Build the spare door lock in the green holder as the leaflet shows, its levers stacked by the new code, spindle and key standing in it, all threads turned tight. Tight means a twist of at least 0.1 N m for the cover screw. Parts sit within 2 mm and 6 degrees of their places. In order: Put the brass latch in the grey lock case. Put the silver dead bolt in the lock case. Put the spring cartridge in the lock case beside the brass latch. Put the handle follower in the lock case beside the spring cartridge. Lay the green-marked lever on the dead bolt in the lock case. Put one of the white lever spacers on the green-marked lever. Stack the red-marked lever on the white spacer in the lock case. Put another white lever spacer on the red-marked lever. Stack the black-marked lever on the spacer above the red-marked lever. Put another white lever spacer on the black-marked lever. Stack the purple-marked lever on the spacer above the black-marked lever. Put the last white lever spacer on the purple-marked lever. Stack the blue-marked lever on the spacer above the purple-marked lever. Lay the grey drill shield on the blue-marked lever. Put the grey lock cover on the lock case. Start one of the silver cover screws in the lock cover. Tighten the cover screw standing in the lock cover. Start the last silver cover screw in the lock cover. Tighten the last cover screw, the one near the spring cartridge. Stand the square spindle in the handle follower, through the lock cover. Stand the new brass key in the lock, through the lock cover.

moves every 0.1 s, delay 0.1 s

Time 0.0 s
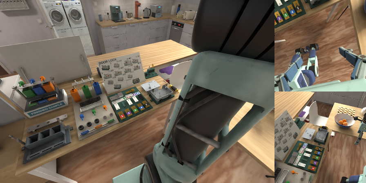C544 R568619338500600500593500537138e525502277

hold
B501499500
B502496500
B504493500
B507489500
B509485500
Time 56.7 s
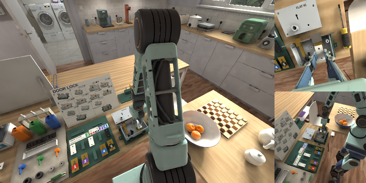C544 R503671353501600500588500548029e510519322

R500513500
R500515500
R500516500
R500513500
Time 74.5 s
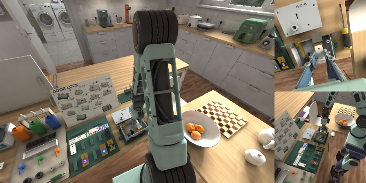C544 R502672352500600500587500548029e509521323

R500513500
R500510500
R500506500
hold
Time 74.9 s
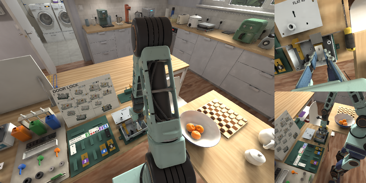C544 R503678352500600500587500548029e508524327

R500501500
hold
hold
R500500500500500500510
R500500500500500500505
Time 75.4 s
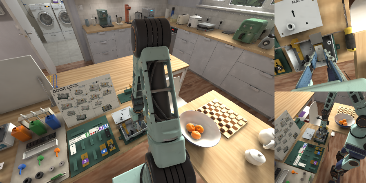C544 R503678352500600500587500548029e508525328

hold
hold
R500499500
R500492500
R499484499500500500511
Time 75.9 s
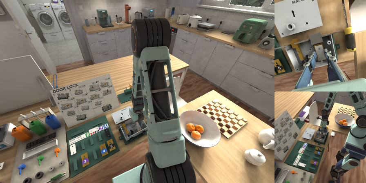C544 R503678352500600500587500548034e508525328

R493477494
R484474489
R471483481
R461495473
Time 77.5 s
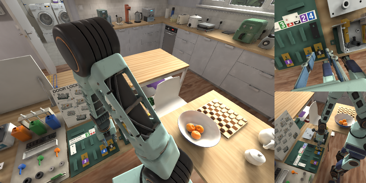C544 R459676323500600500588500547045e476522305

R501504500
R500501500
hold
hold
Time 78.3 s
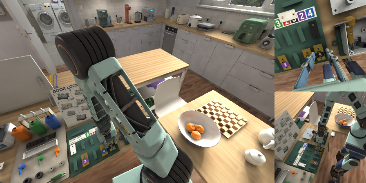C544 R458681323500600500588500548045e474526308

R501505500
hold
hold
R500500500500500500460
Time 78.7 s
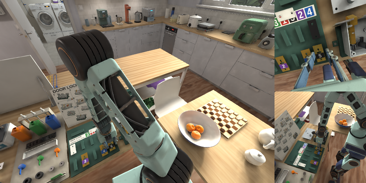C544 R459683323500600500588500548045e472528309

R500500500500500500460
R500500500500500500460
R500500500500500500490
R500500500500500500490
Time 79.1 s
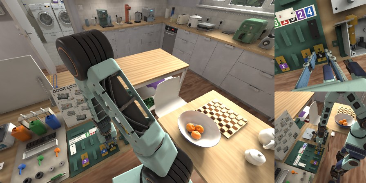C544 R458683323500600500588500548035e472528309

R500500500500500500490
hold
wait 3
R500492500
R500483500
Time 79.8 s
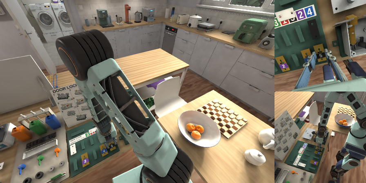C544 R459683323500600500588500548035e472528309

R502473502
R506467505
R517471512
R529479520
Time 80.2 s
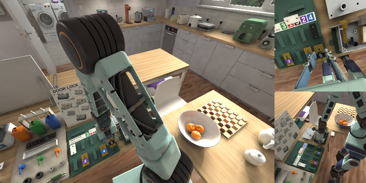C544 R460671324499600501588500548035e480520304

R537489526
R540497528
R541500528
R541500529
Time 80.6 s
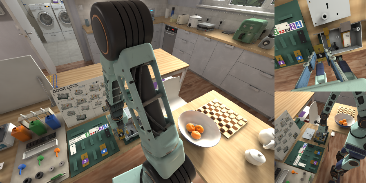C544 R477667335499600500588501548035e493515308

R539500528
R538500527
R533500524
R529501520
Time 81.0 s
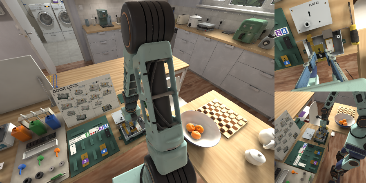C544 R494667347499600500588501548035e504516315

R522505515
R514509510
R507509505
R502507502
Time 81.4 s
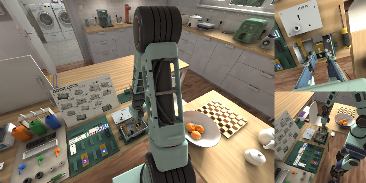C544 R502670352500600500588500548035e510518320

hold
R500501500
hold
hold
R500506500
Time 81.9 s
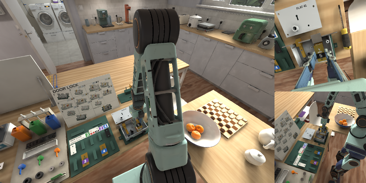C544 R503671353500600500588500548035e510520322

R500511500500499500500
R499514500
R500514500
R500511499
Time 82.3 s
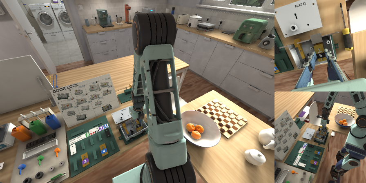C544 R502675353500600500588500548035e509522325

R500507499
hold
hold
hold
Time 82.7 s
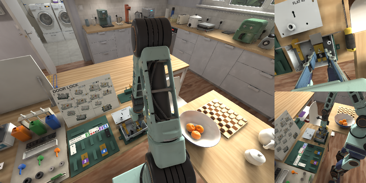C544 R502678353500600500588500548035e508525327

hold
R500501500500500500510
R500501500500500500505
hold
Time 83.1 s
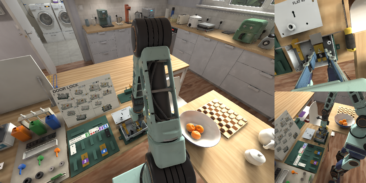C544 R502678353500600500588500548037e508525328

hold
R500498500
R500492500
R499484500500499500500
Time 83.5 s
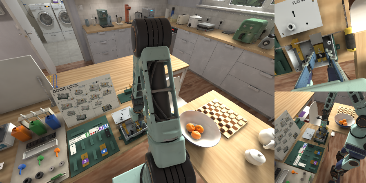C544 R502678353500600500588500548040e508525327

R491477500500495500500
R480475499500490500500
R466484498500483500500
R455495497500477500500
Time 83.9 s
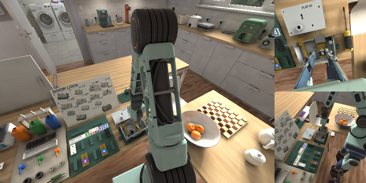C544 R498669352500600501584500555040e508519320

R451500497499474500500
R450500497500474500500
R450500497500474500500
R450501496500474500500
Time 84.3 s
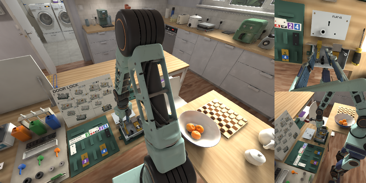C544 R478668351500600500558500581040e499520318

R451500497500475501500
R451500497500474501500
R450500497500474501500
R451500496500475501500
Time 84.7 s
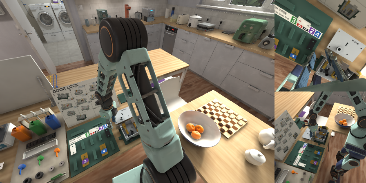C544 R456668350501600500522500598040e491524320

R451500496500475501500
R451500497500475501500
R454500498500476501500
R458501498500478501500
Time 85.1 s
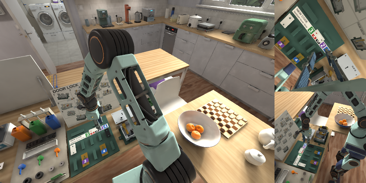C544 R435668349500600500484500599040e482530322

R464507497500481501500
R474513498500486501500
R485517499500492501500
R493518500
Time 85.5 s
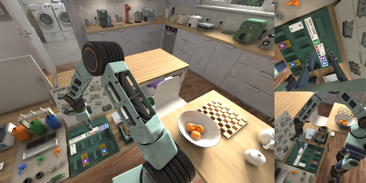C544 R419671348500600499457501590040e475538325

R498515500501499500500
R500510500
R500504500
hold
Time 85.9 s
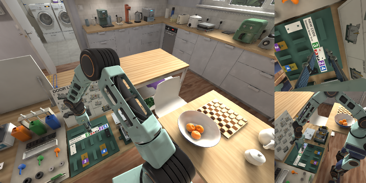C544 R417677348501600500454500589040e472543326

hold
R501506500500500501497
R501512500
R501515500
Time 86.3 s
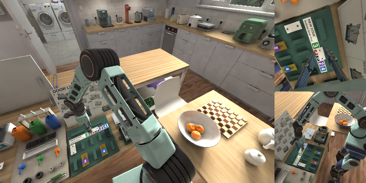C544 R417678348500600500454500589039e472543326

R500513500
R500510500
R500506500
R500503500
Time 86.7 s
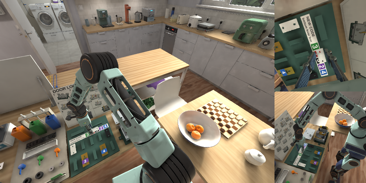C544 R418684348500600500454500589037e470547328

R500501501
hold
R501500500500500500463
hold
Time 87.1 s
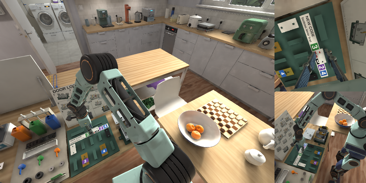C544 R418685348500600500454500589037e470547328

R500500500
hold
hold
hold
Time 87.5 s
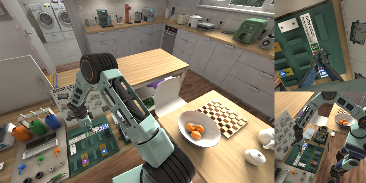C544 R418685348500600500454500589000e470547328

hold
hold
R500500500500500500538
hold
hold
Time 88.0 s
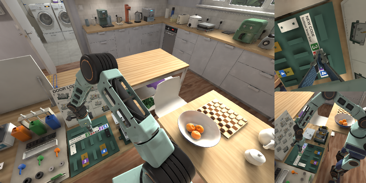C544 R418685348499600500454500589000e470547328

hold
hold
hold
R500498500500500500504
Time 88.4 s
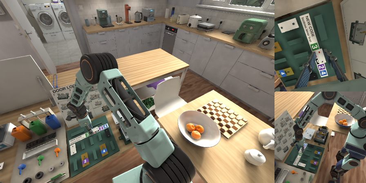C544 R418684348500600500454500589037e470547328

R500492500
R500487500
R500485500
R500487500
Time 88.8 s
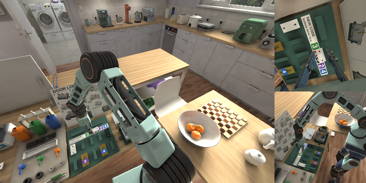C544 R418681348500600500454499589042e471545327

R500491500
R500495500
hold
hold
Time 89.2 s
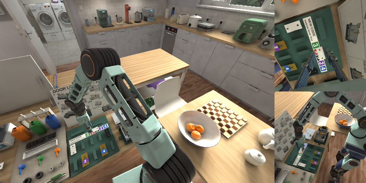C544 R418677348500600500454500589042e473542326

hold
R500506499500499500496
R500511499500498500500
R500512499
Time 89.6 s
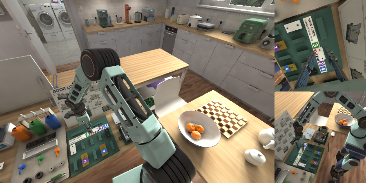C544 R418679348500600500453500588042e472543327

R500511499500499500500
R501510499500499500500
R500509500
R500507500
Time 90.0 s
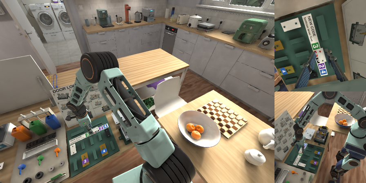C544 R418683348500600500451500587038e471546328

R500505500
hold
hold
R500502500500500500488
hold
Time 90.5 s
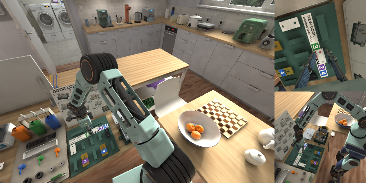C544 R418685348500600500451500587038e470547328

hold
hold
hold
hold
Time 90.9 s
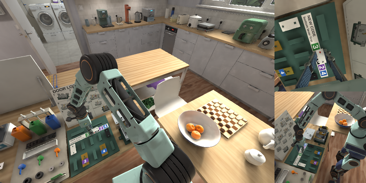C544 R418685348500600500451500587029e470547328

R500501501500500500496
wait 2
R500493501
R501484501
R502472500
R505465500499502500500
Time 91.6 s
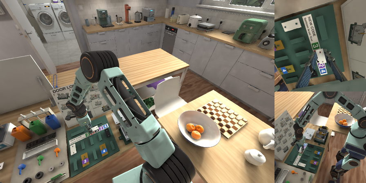C544 R418680348500600500451499587029e471545327

R516466502499509499500
R530473504500517499500
R541486504500522500500
R546496505499525500500
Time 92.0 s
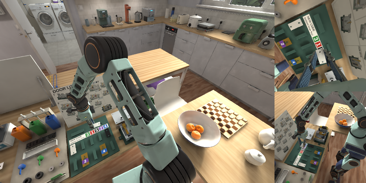C544 R427667349500600501467499595029e479534323

R548500506499527499500
R548500506499527499500
R548500505500526499500
R549500505500526499500
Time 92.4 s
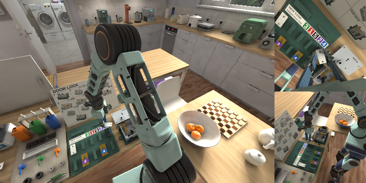C544 R448667351499600500507500600029e488526321

R548500505500526499500
R547500505500526499500
R548500506499526499500
R548500506499526500500
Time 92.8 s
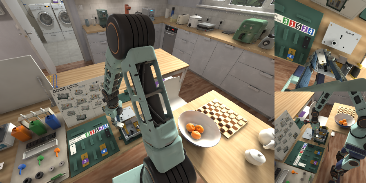C544 R469667353500600500545500589029e496521319

R547500505500526500500
R547500505500525499500
R542500505500523499500
R536501504500520499500
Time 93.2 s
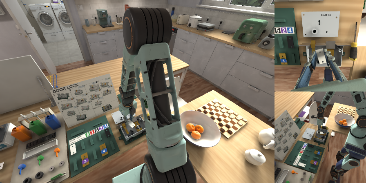C544 R490667355499600500575500566029e505519319

R527504503500515499500
R519508502500511499500
R511509501
R504507500500502500500
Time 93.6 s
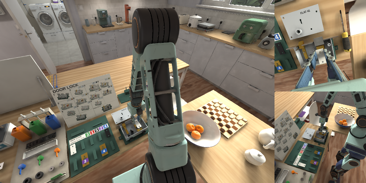C544 R500669356500600500588500548029e509519321

R501504500
hold
R499500500
hold
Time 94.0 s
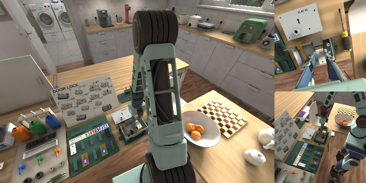C544 R501671356500600500588500547029e510520323

hold
hold
R500502500501500500500
R500504500
R500507499501500500500
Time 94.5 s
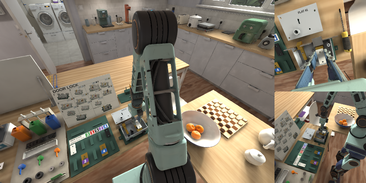C544 R501671356500600501588500548029e509520323

R500509500
R500511500
R500511500
R500508499
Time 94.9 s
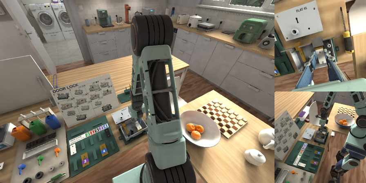C544 R501675356500600501588499548029e508523325

R500505500
hold
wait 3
R500501500500500500510
R500501500500500500504
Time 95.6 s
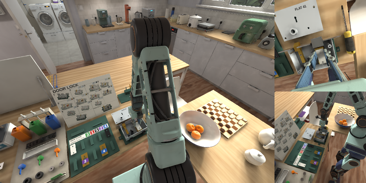C544 R501677356500600501588499548029e508524327

hold
hold
R500496500
R500488500
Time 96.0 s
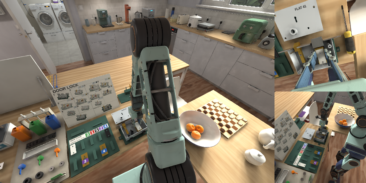C544 R501677356500600501588499548034e508524327

R494481496500500500514
R485478489
R473482481
R464492474
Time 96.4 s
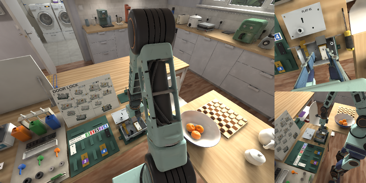C544 R496669353500600502588499548048e507519321

R458499471
R456501469
R457500469499500500500
R457499469
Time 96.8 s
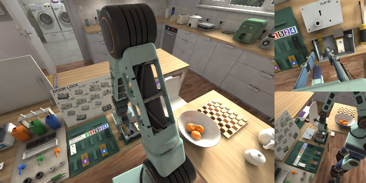C544 R478668340500600502588499547048e495517312

R456500469
R457500470
R457500470
R458500470
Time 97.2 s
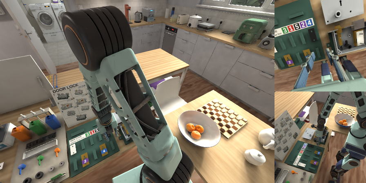C544 R459668327500600501588499547048e483517303

R458500469
R456500469499500500500
R458500471
R459501471
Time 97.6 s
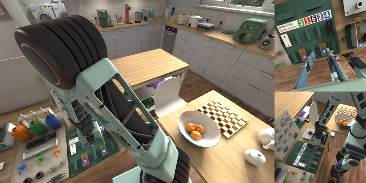C544 R440668314501600501588499547048e473519293

R464503474
R470506479
R478510485
R487516491
